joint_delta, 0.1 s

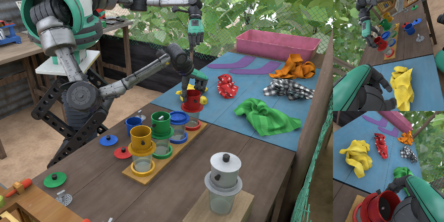R joints 27 32 -17 103 53 -79 -21, 507 -173 151, 0 -1 -100, 69 73 -1, 61, tips 15 7 125, 24 82 125, 6 84 126, -10 42 56, -22 41 51. L joints 73 52 -67 84 109 -77 -64, 507 196 221, 0 0 -100, 0 100 0, 5, tips 15 -32 124, 15 -61 125, 6 -44 74, -10 -40 66, -21 -39 60. Torso joints 298. Base. Camera 470 -1146 649, -6 86 -51, 100 6 -1

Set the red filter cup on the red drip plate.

R500500500500500500500511t500494500i500508500m500507500r500499502l500499502 L500500500500500500500501t500500500i500499500m500500500r500500500l500500500 B500500500
